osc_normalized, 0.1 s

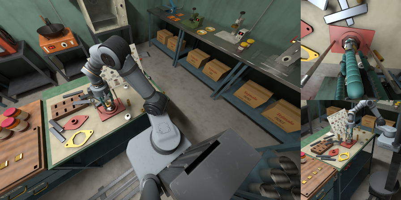R 505 174 106, 0 8 -100, 75 -66 -5, 54. Base. Camera -1 129 746, 46 -31 -83, -56 -83 0

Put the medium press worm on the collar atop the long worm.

[0.000, 0.000, 0.016, 0.000, 0.000, 0.000, 0.15, 0.000, 0.000, 0.000]
